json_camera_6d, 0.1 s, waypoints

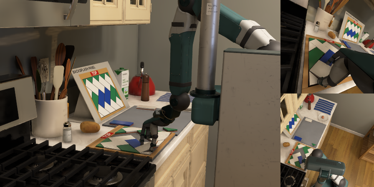R 24 204 1503, -23 97 7, -53 -19 83, 33, tips 14 12 124, 15 75 125, 6 44 63. Base. Camera 540, 3 -98 -20
{"arm": {"position": [0.024, 0.204, 1.503], "rotation": [-0.816, -0.154, -0.558, -0.529, -0.190, 0.827], "gripper": 0.033, "thumb": [0.014, 0.012, 0.124], "index": [0.015, 0.075, 0.125], "middle": [0.006, 0.044, 0.063]}, "base": [0.000, 0.000, 0.000]}

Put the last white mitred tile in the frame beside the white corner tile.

{"arm": {"position": [0.024, 0.203, 1.504], "rotation": [-0.819, -0.164, -0.550, -0.521, -0.190, 0.832], "gripper": 0.036, "thumb": [0.015, 0.009, 0.124], "index": [0.015, 0.079, 0.125], "middle": [0.006, 0.044, 0.063]}, "base": [0.000, 0.000, 0.000]}
